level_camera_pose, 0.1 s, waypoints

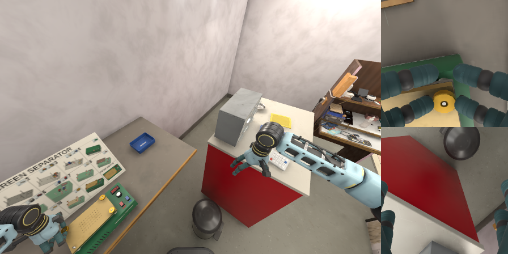R 257 520 283, 0 100 0, -100 0 0, 112, tips 19 -66 131, 19 66 131, -19 66 131, -19 -66 131. L -535 682 79, -7 100 -6, -67 0 74, 11, tips 19 15 107, 19 -13 106, -19 -18 108, -19 18 108. Base. Head 0 43. Camera 776, 0 68 73, 100 0 0
R564630321500600500400500500112t500500500i500500500m500500500r500500500 L366670270493600494433500574011t500500500i500500500m500500500r500500500 B500500500 E500500

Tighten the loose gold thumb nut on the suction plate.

L366670270493600494433500574028t500508502i500491503m500496501r500505501 E499499
